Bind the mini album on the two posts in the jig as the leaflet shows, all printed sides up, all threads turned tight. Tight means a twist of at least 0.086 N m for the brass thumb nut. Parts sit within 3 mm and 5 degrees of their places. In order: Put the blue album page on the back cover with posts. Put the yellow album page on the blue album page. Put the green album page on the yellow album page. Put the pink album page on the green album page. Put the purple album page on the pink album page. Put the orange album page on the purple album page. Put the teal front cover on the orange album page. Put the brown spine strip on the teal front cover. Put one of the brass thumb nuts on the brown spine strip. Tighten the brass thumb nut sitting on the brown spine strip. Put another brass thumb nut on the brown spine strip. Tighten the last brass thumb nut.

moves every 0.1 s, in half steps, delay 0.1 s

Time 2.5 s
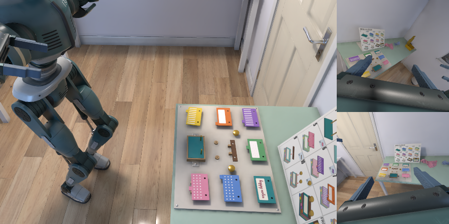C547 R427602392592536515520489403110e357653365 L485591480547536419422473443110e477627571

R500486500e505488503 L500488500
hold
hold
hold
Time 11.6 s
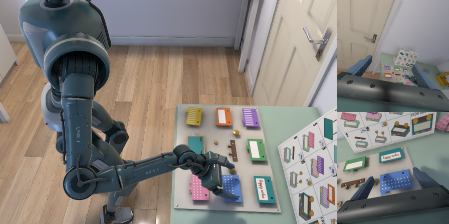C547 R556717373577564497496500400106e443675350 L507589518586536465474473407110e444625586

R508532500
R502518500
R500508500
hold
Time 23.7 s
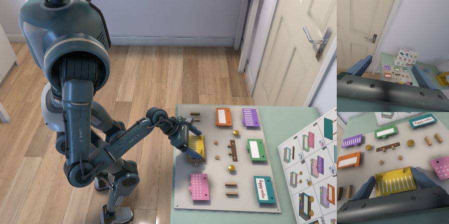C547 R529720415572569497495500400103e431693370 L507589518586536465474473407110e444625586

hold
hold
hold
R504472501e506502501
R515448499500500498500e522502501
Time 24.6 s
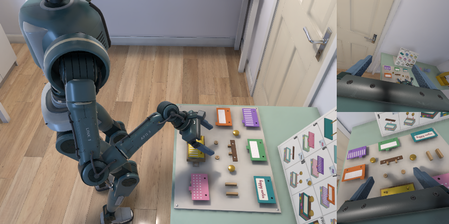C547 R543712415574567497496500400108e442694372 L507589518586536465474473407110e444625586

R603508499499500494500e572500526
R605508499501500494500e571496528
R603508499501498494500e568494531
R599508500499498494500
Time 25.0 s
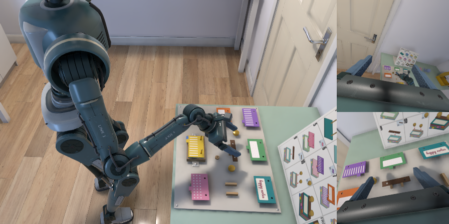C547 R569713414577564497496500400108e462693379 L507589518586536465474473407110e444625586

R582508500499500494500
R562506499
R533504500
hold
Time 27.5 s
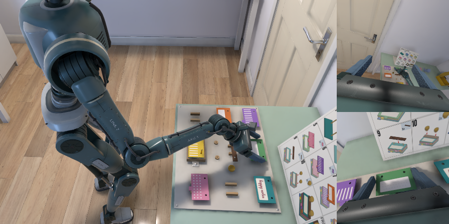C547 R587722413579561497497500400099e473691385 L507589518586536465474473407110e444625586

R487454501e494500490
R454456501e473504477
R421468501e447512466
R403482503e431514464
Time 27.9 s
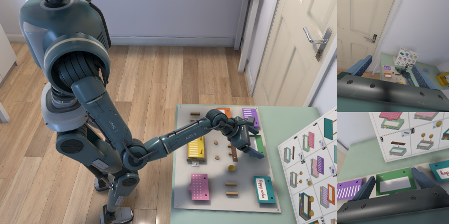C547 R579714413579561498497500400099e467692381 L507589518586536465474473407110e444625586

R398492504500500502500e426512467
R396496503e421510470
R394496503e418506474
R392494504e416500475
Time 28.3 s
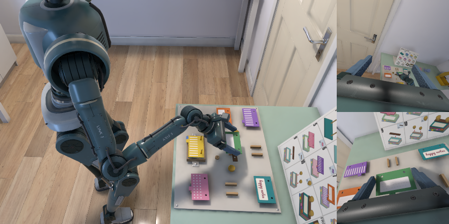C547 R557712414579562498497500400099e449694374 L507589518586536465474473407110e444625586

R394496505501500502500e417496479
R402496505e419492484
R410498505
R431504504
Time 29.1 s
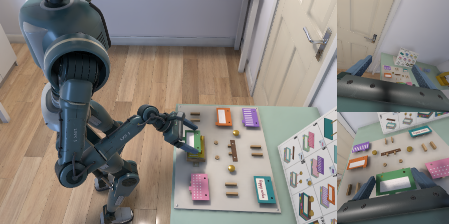C547 R525712416578563499497502400099e425691369 L507589518586536465474473407110e444625586

hold
R508502500
R516502500500502500500
R516502500
R515502499
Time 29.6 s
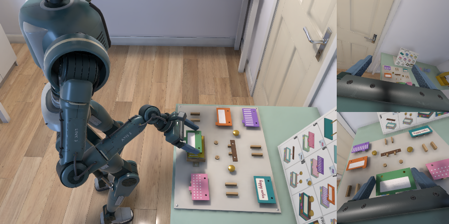C547 R528713416578563498496502400099e428692370 L507589518586536465474473407110e444625586

R509504498
R504504499
R502508500
R500512500
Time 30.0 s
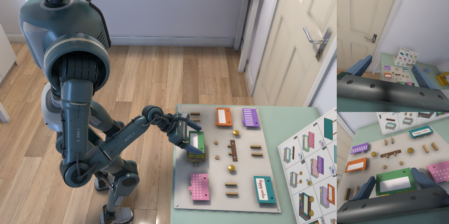C547 R529714416578563498496501400099e428692370 L507589518586536465474473407110e444625586

R498516500
R500518500
R500518500e492504506
R500516500e492504506
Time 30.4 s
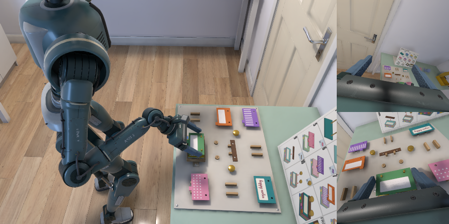C547 R529717416578563498496501400099e427693371 L507589518586536465474473407110e444625586

R498512500e495500503
R500506500e498500501
hold
hold
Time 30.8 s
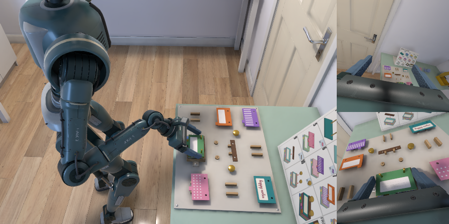C547 R529719416578563498496501400099e427693371 L507589518586536465474473407110e444625586

hold
R500500500500500500510
R500500500500500500509
hold
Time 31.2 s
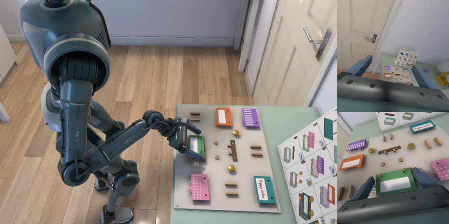C547 R529719416578563498496501400109e427693371 L507589518586536465474473407110e444625586

hold
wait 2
R499474496
R499452485
R499462452500498502500
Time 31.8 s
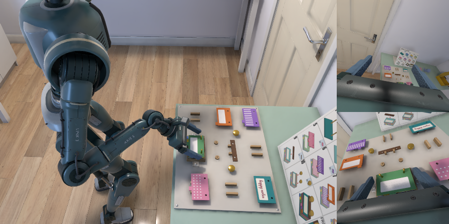C547 R529715415578562498496502400108e428691369 L507589518586536465474473407110e444625586

R498484417499498504500e483448436
R495498402499498504500e470438437
R496506398499498504500e469434441
R496508398
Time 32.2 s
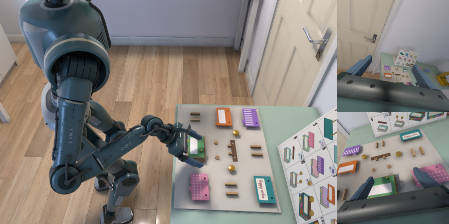C547 R528713397576565499498501400108e422678355 L507589518586536465474473407110e444625586

R497508403497500503500
R498506417497500503500
R499504438
R498502467500500502500
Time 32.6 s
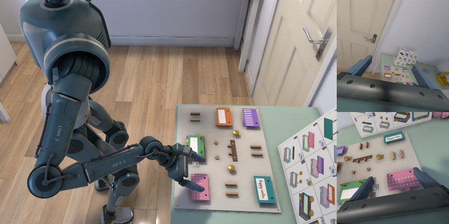C547 R528715377574567499499500400108e418665346 L507589518586536465474473407110e444625586

hold
hold
hold
hold
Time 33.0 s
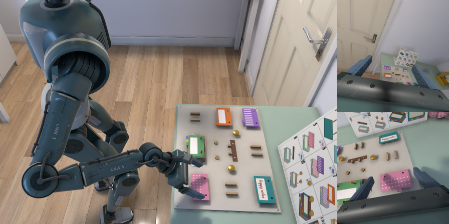C547 R528715375574567499499500400108e419664346 L507589518586536465474473407110e444625586

R508520502
R516538502e513528514
R514540501
R506534501
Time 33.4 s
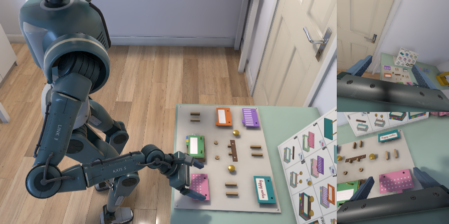C547 R530720375574567499499500400108e421669348 L507589518586536465474473407110e444625586

R500520500
hold
R500502498
R500502498500500500488
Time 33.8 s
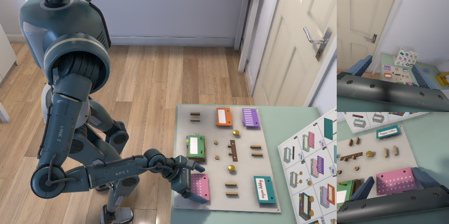C547 R530723375574567499499500400108e421670349 L507589518586536465474473407110e444625586

R500500500
hold
hold
hold
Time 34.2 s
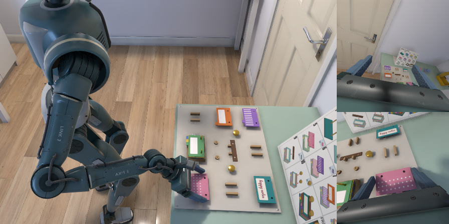C547 R530724375574567499499500400099e421670349 L507589518586536465474473407110e444625586

R500500500500500500496
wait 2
R500478502
R501456506
R497452530
R494458558e505520512
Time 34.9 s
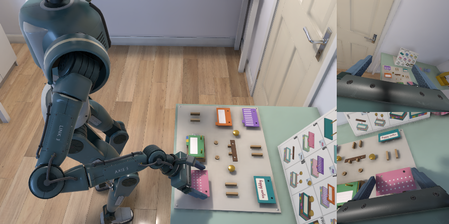C547 R530716378574567499499500400099e421667347 L507589518586536465474473407110e444625586

R491474580500502500500
R490488592
R489494596501502502500e529558540
R489496594501502502500e531560549
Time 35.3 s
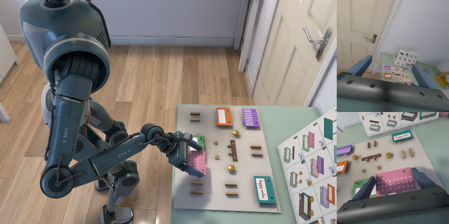C547 R527712397574568498497500400099e426679354 L507589518586536465474473407110e444625586

R491496588e529554550
R491496580e526548552
R492506558501502502500e517536541
R495512536e507522529
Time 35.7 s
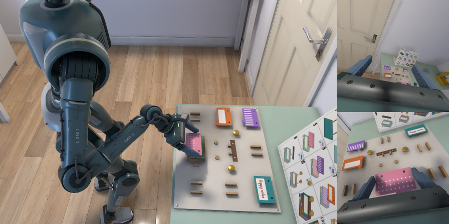C547 R526712414573568497496500400099e431689365 L507589518586536465474473407110e445625586

R498510516500500500500
hold
hold
hold
R500500500
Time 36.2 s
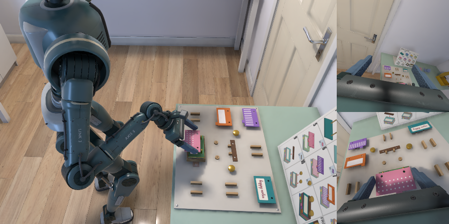C547 R525713416573568497496500400099e431690367 L507589518586536465474473407110e444625586

hold
R509500498
R515502498
R517502498
R515502499
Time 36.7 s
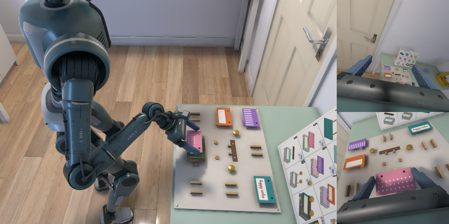C547 R528713416573568497496500400099e433691367 L507589518586536465474473407110e444625586

R508502500
R502504500
R500508500
R500512500
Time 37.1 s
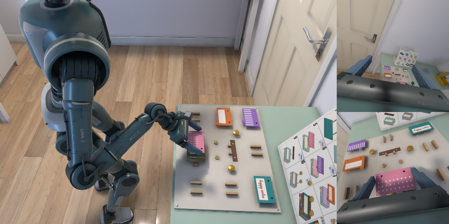C547 R529714415573568497496500400099e434691367 L507589518586536465474473407110e444625586

R500514500
R500514500
R500514500
R500514500
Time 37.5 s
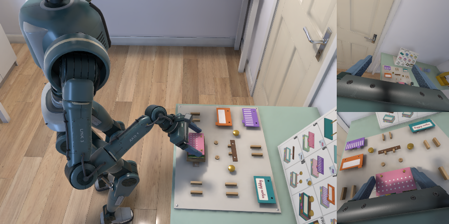C547 R529717416573568497496500400099e433691367 L507589518586536465474473407110e444625586

R500510500
hold
R498502500
hold
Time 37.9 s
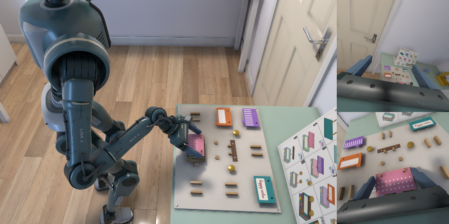C547 R529719415573568497496500400099e433691367 L507589518586536465474473407110e444625586

hold
hold
R500500500500500500510
R500500500500500500509
hold
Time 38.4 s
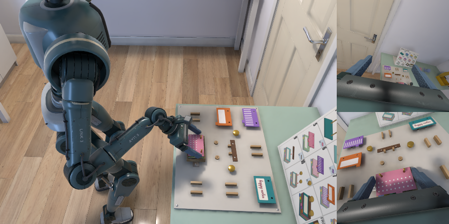C547 R529719415573568497496500400109e433691367 L507589518586536465474473407110e444625586

hold
hold
hold
R507474504
R519452513500500498500e532510512
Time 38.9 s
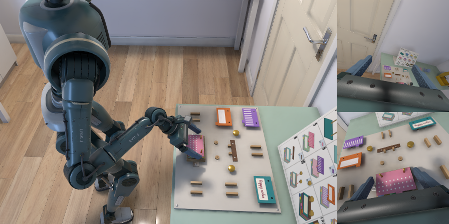C547 R529718415573568497495500400108e433691367 L507589518586536465474473407110e444625586

R547464534e555524536
R571488553500500498500e574530558
R586500560499500496500e578526567
R586506562499500496500e574520568
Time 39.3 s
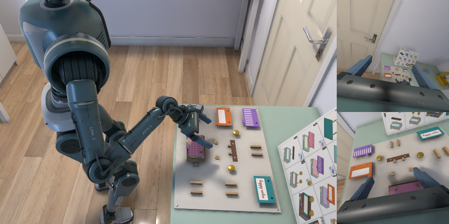C547 R544712426575566496495500400108e449696379 L507589518586536465474473407110e444625586

R586508562501498496500e572512567
R586508562501498494500e568504566
R586506562e566498568
R586508562501500496500e565490570
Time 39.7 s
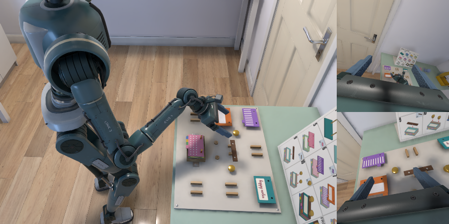C547 R563713439577564497496500400108e465698394 L507589518586536465474473407110e444625586

R584508562501500494500e561484569
R580508561e558480566
R568506552499498496500e550478558
R552506540
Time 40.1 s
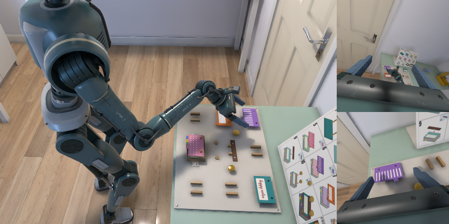C547 R581714452579561497496500400108e478693408 L507589518586536465474473407110e444625586

R528504519
hold
R500502500
hold
R502504500
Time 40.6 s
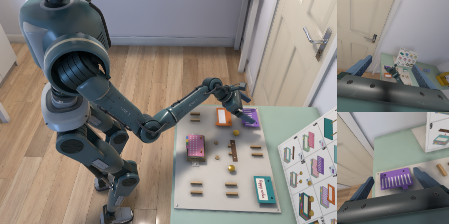C547 R585715454579561497496500400108e481692411 L507589518586536465474473407110e444625586

R513514497
R524524496
R519530497
R508528500
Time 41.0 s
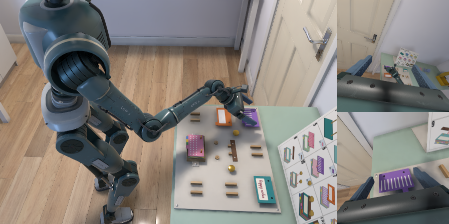C547 R588718454579561497496500400108e483690412 L507589518586536465474473407110e444625586

R502518500
R500506500
hold
R500500500500500500488
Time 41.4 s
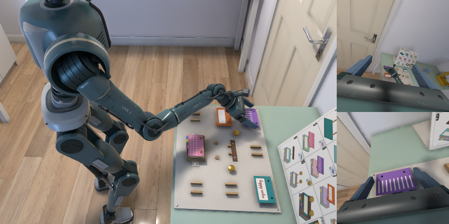C547 R589722454580561497496500400108e483690413 L507589518586536465474473407110e444625586

R500500500
hold
hold
hold
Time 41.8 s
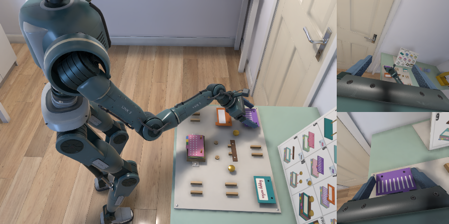C547 R589722454580561497496500400099e483690413 L507589518586536465474473407110e444625586

R500500500500500500496
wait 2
R497476497
R487454493
R461456474
R435472455e451528447
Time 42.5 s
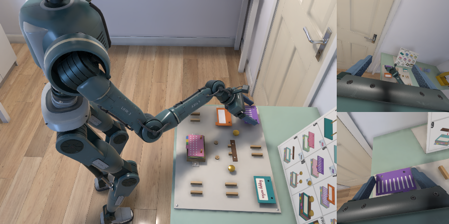C547 R584715451579561497496500400099e480692408 L507589518586536465474473407110e444625586

R418484447e437532439
R411492443e430526433
R409496443500502502500
R409496443
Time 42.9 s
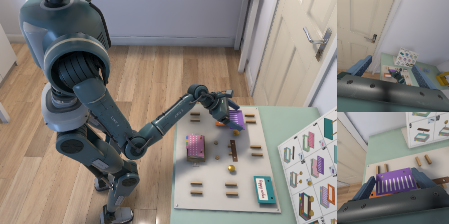C547 R565712440579561497496500400099e465697394 L507589518586536465473473407110e444625586

R409496443
R409498443e422498433
R409498443e417492434
R411496443500500502500e417480434
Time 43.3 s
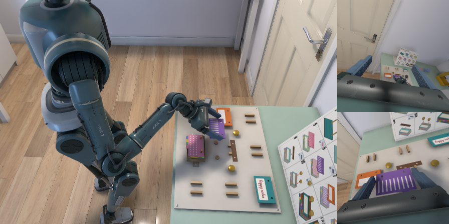C547 R544712427579562497496500400099e448697378 L507589518586536465474473407110e444625586

R414496446e418472439
R424500450
R441506463
R461508474
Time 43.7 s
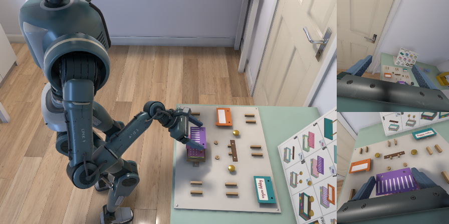C547 R528712417578563498497501400099e432690366 L507589518586536465474473407110e444625586

R481506487
hold
hold
R509502498
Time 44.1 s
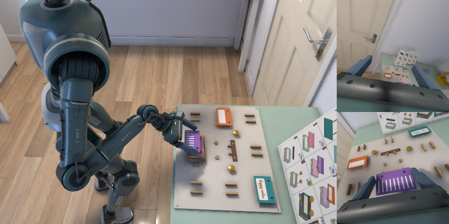C547 R525712416578562498496501400099e429689365 L507589518586536465474473407110e444625586

R517502498
R519502498502500500500
R515502499
R508502500
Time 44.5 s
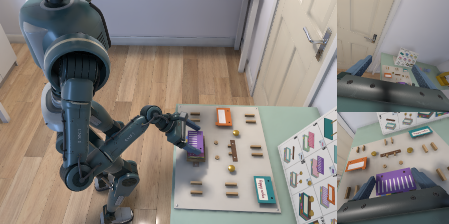C547 R529713415578563498496501400099e432689365 L507589518586536465474473407110e444625586

R504504501
R500508500
R500514500
R500520500
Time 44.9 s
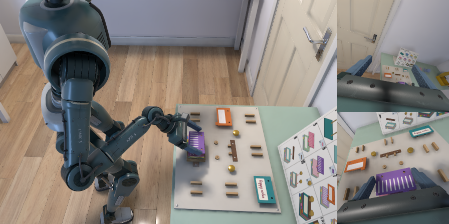C547 R529715415578563498496501400099e431689365 L507589518586536465474473407110e444625586

R498522500
R498514500
R500506500
hold
